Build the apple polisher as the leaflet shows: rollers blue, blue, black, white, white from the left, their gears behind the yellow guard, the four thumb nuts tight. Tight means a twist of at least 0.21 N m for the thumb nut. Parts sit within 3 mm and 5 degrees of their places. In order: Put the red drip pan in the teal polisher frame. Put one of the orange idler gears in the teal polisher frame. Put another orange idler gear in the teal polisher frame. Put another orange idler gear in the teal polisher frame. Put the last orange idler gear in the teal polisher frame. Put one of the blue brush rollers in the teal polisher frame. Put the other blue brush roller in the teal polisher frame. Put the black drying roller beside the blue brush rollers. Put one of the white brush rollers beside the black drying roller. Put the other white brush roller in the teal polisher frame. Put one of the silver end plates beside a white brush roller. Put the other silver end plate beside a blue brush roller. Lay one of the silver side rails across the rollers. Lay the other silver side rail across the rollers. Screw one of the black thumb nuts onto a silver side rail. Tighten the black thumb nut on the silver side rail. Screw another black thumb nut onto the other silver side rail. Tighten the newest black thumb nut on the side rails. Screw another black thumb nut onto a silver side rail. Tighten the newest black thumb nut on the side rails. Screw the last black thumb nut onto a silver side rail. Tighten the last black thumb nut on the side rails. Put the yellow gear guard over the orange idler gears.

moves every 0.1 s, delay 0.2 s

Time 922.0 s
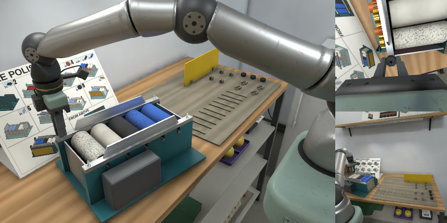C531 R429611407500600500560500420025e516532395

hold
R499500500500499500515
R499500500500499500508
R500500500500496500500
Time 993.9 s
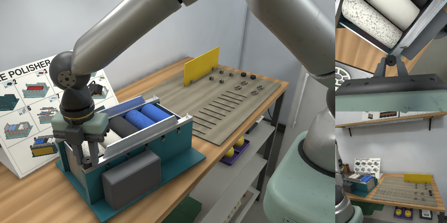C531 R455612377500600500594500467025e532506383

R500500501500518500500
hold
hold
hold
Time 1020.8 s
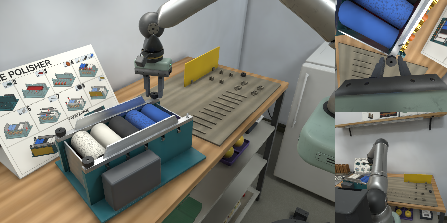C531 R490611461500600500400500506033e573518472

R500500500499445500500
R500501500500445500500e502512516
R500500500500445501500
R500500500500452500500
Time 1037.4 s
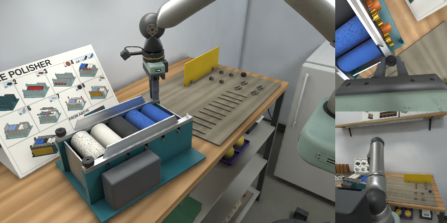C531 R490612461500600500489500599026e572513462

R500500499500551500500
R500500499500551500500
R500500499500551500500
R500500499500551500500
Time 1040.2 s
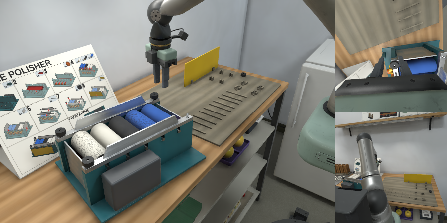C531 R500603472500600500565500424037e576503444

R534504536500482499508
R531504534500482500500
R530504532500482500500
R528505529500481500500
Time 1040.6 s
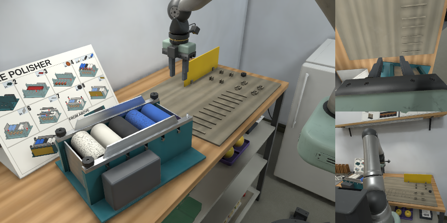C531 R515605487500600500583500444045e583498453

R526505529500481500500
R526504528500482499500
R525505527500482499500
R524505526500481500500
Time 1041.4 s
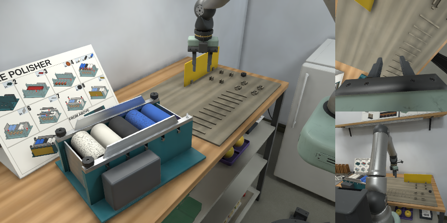C531 R537609512500600500600500498045e594495468

R524505525500482500500
R523505525500482500500
R523505525500481500500
R524506526500481500500
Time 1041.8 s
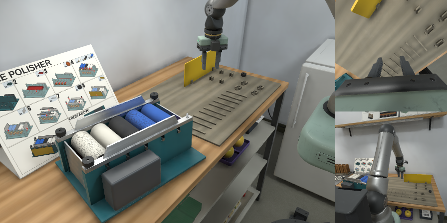C531 R548611523500600500597500526045e599496475

R524506526500482500500
R524506526500482499500
R524505526500481500500
R525506527500481500500
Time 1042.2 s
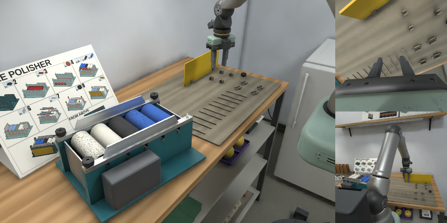C531 R558614534500600500585500552045e605498483

R527507528500482500500
R526507528500482500500
R528508530500482500500e520510521
R530509532500482500500
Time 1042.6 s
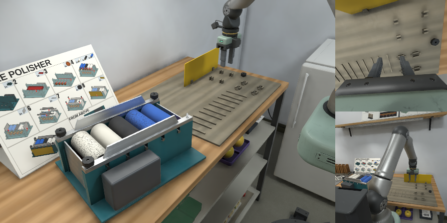C531 R569617547500600500567500574045e612501491

R532510533500482500500
R532511535500482500500
R534513537500483500500
R534516536501485500500
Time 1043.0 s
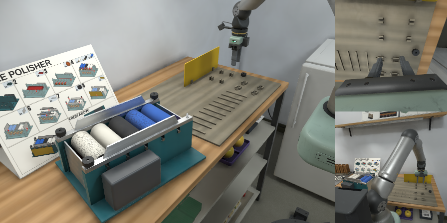C531 R583621561500600499544501590045e621507501

R529519531501488500500
R519521520500493500500
R509521510500497500500
R503513503
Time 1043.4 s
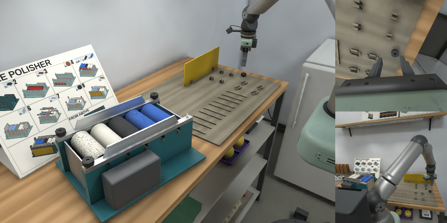C531 R595629575500600499527501596045e627516510

hold
hold
hold
R500511500
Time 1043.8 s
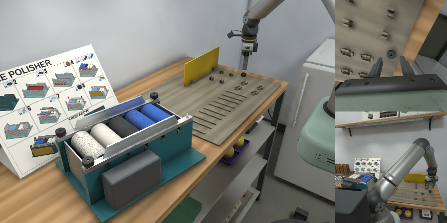C531 R596633575500600500526500596045e627518512

R500521501
R499524501
R500519500
R500511500
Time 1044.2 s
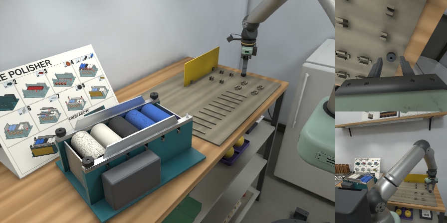C531 R596640576500600499526500596045e626522514

R500504500
hold
R500500500500500500460
R500500500500500500460
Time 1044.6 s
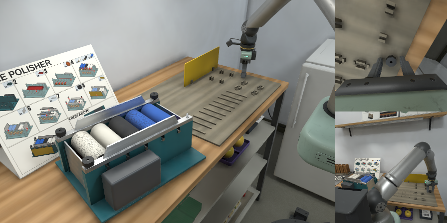C531 R596643575500600500526500596045e626524515

R500500500500500500475
hold
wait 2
R497489494500498500500
R493479487500497500500
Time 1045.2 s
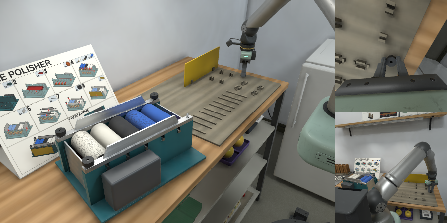C531 R596643576500600500526500596025e626524515

R486476475500495500500
R479479463500492500500
R476480457500489500500
R475482455500488500500
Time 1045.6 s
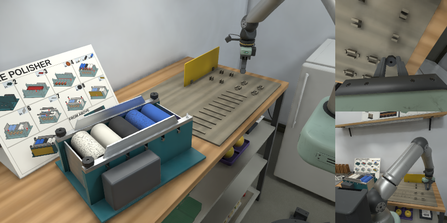C531 R590633565500600500518500598025e624513508

R475485455499487500500
R475486454499485500500
R475486454499484500500
R474486454500483500500
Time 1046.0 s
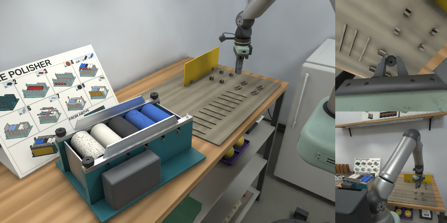C531 R579626545500600500498500600025e621503497

R474487454500482500500
R475488454499482500500e495488482
R475488455499482500500e495490484
R475488456500482500500e494490483
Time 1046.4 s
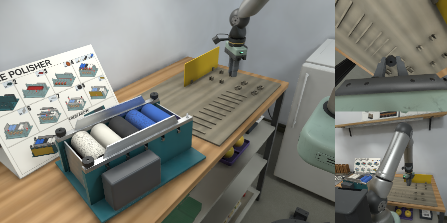C531 R568620524500600500472500596025e618496488

R475489456500481500500
R476489456499481500500
R476489456499482500500
R475489456500482500500
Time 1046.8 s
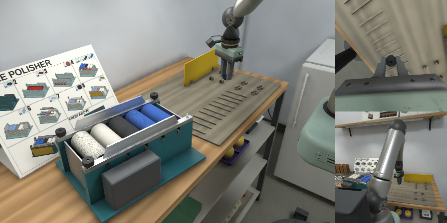C531 R557615505500600500445500584025e615491480

R475489456500481500500
R475489456499481500500
R475490455499482500500
R475490454500482500500
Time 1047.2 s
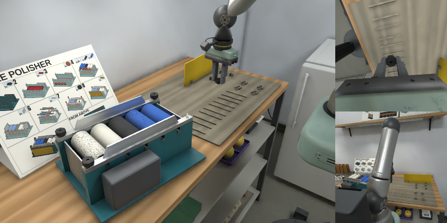C531 R546610485500600500424500565025e611489474

R474489453500482500500
R474489454500483500500
R474491453500484500500
R474492453500486500500
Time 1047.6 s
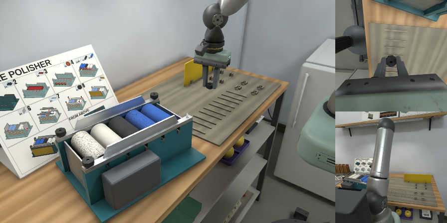C531 R535606465501600500409500542025e605490468

R474493453499487500500
R474493453499488500500
R475497455500490501500
R477501459500492501500
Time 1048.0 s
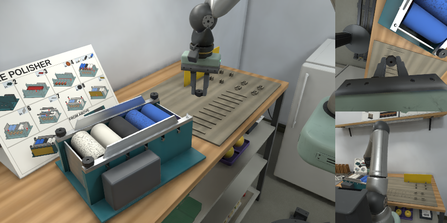C531 R524602444501600500403501523025e596493463

R484509471500494500500
R491515485
R496511495
R500504499
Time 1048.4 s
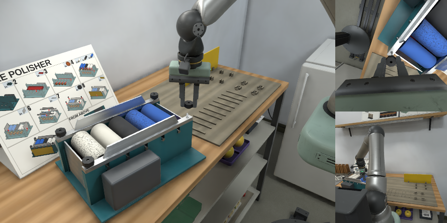C531 R517606431501600500401501514025e586497460

hold
hold
R500502500
R500505500
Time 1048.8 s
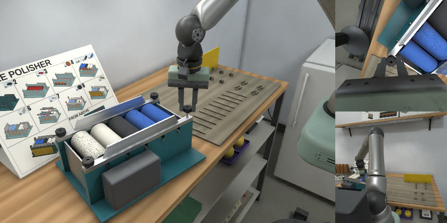C531 R517607431500600500401500514025e586498460

R500507500
R500506500
R500506500
R500507500
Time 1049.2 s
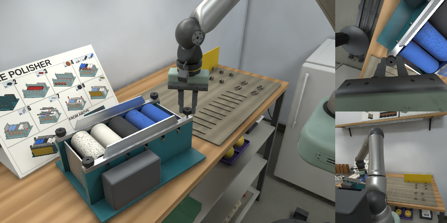C531 R517609431500600500401500514025e585499460

hold
hold
R500502499500523500500
R500502499500546500500e501495488
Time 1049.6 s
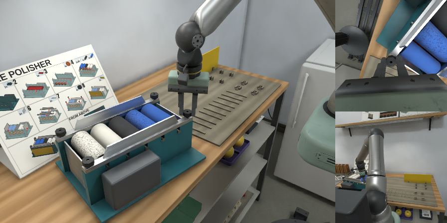C531 R517611431500600500401500514025e584499460

R500502499500554500500
R500502500500556500500
R500502500500556500500
R500501500500556500500
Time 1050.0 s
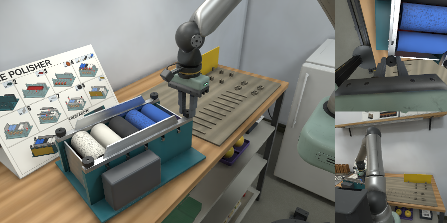C531 R517611431500600500437500578025e585497453

R500501500500556500500
R500501500500555500500
R500501500500555500500
R500501500500555500500
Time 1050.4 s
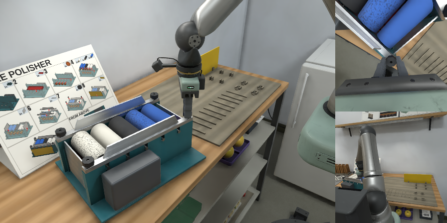C531 R517611431500600500516500599025e585495445

R500501500500556500500
R500501500500556500500
R500501500500555500500
R500501500500555500500
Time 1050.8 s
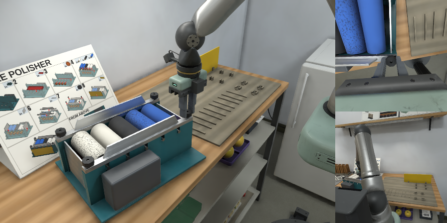C531 R517611431500600500584500554025e585494438

R500501500500555500500
R500501500500555500500
R500501500500555500500
R500501500500552500500
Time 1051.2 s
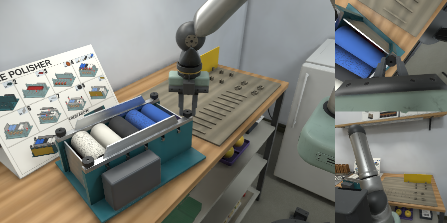C531 R517611431500600500597500474025e586493430

R499501500500532500500
R499501500500511500500
hold
hold
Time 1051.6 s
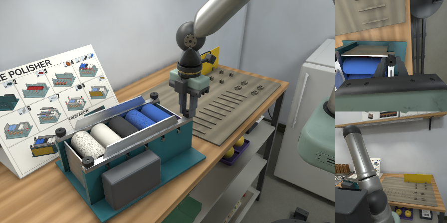C531 R517611431500600500572500431025e586494426

R499501500500500500515
R499501500500500500508
hold
hold
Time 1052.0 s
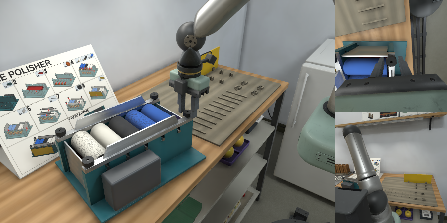C531 R517611431500600500572500431036e586494426

R500500500500487500500
R500500500500465500500e500499514
R500500500500450500500
R500499500500446500500
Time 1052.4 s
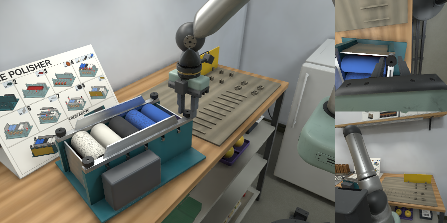C531 R517611431500600500587500450033e586494429

R500499500500445500500
R500500500500445500500
R500500500500445500500
R500500500500445500500
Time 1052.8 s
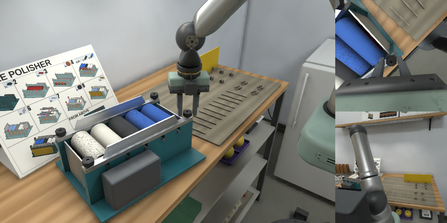C531 R517611431500600500595500531033e586494436

R500500500500446500500
R500501500500446499500
R500500500500445499500
R500500500500445500500
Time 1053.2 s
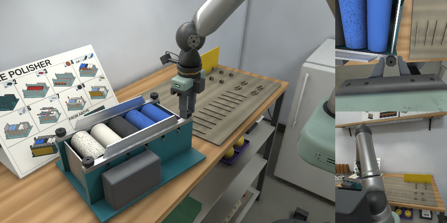C531 R517611431500600500541500591033e585494443

R500500500500445500500
R500500500500445500500e499505521
R500500500499446500500
R500500500499446500500
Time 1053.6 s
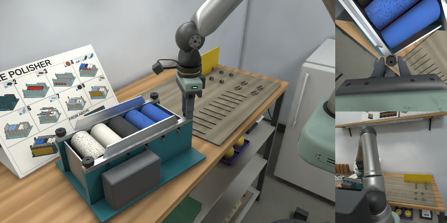C531 R517611431500600500459500591033e585496451

R500500500500445500500
R500501500500445500500
R500500500500445500500
R500500500500446500500
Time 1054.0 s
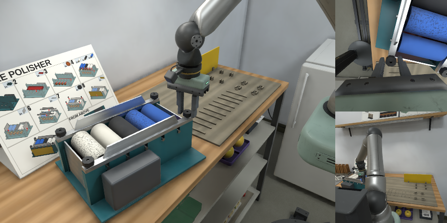C531 R517611431500600500405501531033e584499459

R500500500500445500500
R500500500500445500500
R500500500500446500500
R500500500499445500500e498515523
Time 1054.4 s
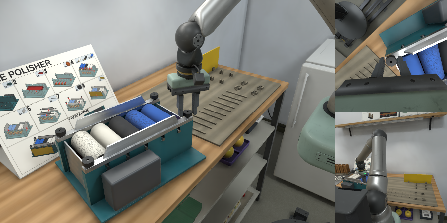C531 R517611431501600500413501450033e583503467

R500501500499445500500
R500501500500445500500
R500500499500458500500
R500500500500480500500
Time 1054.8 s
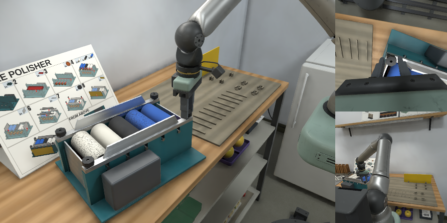C531 R517611431501600500479500402033e582510476

hold
hold
hold
R500500500499501500467
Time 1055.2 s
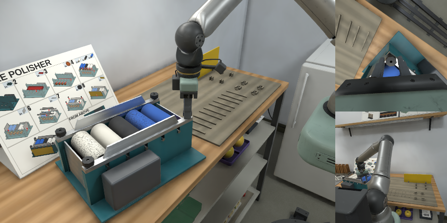C531 R517611431500600500497500400033e582511478

hold
R500500500500500500500
hold
R500500500500512500500
R500500500500535500500
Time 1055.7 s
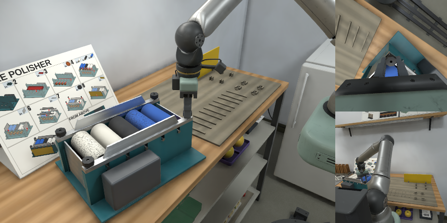C531 R517611431500600500497500400026e582511478

R500500500500550500500
R500500500501554500500e502487482
R500500500501555500500
R500500500500555500500
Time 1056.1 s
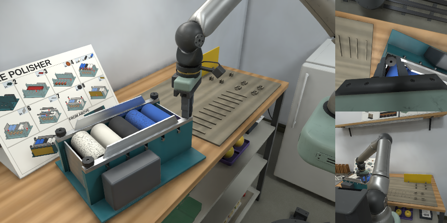C531 R517611431500600499444500417026e583506472

R500500499500555500500
R500500499500555500500
R499500499500554500500
R499500499500554499500
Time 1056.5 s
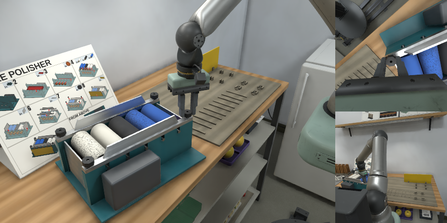C531 R517611431500600500401500486026e584501463

R499500499500555500500
R499500499500555500500
R499500499500555500500
R499500500500555500500
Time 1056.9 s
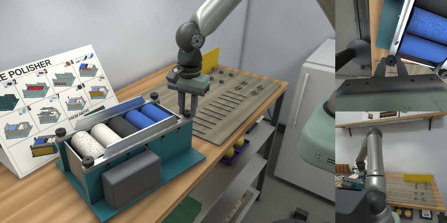C531 R517611431500600500423500564026e585497454

R499500500500555500500
R499500500500555500500
R499500500500555500500
R499500500500555500500
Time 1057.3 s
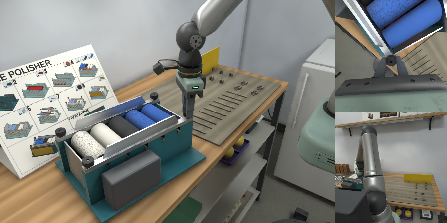C531 R517611431500600500496500600025e585495446

R499500500500554500500e500499487
R499500500500554500500
R499500500500555500500
R499500500500555499500
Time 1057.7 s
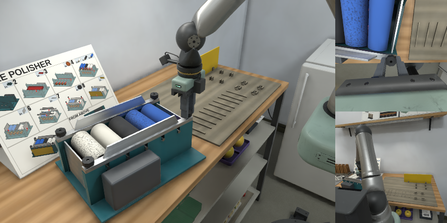C531 R517611431500600500571500570025e586494439

R499500500500555499500
R499500500500555500500
R499500500500555500500
R499500500500555500500
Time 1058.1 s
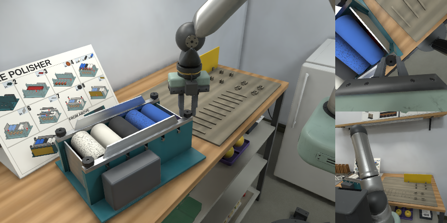C531 R517611431500600500600500494025e586494432

R499500500500542500500
R500500500500520500500
hold
hold
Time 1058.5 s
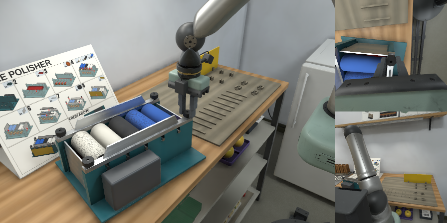C531 R517611431500600500573500432025e586494426

R500500500500500500514
R500500500500500500508
hold
R500500500
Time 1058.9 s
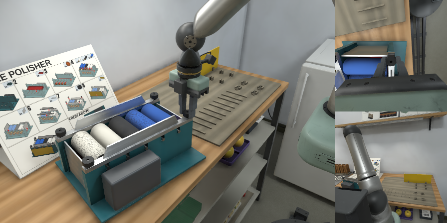C531 R517611431500600500572500431040e586494426

R500500500500496500500
R500500500500477500500
R500500500500456500500
R500500501500446500500
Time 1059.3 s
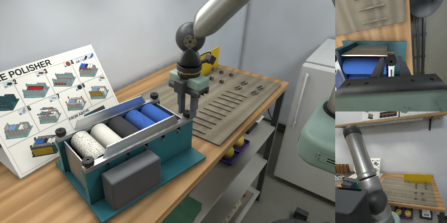C531 R517611431500600500577500436033e586494428

R500500501500445500500
R500500500500445500500
R500500500500445500500
R500500500500445500500
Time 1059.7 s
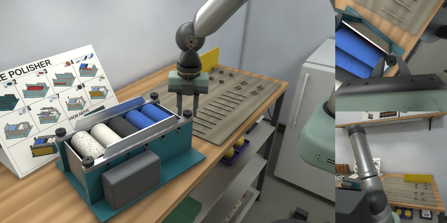C531 R517611431500600500599500510033e586494434

R500500500500446500500e499502519
R500500500500445500500
R500500500500446500500
R500500499500446500500
